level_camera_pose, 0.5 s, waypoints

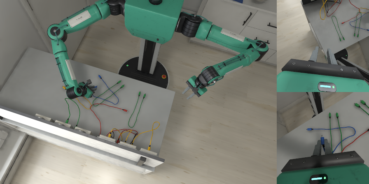R -233 1365 598, 43 76 48, 74 1 -67, 12. L 351 1145 472, -35 92 -17, -61 -9 79, 31. Base. Camera 1468, 5 92 39, 100 -6 0
R442841400543576548574501433012 L588786368465592483439491579031 B500500500

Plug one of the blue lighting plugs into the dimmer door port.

R443837387564576511517500401000 B500501500
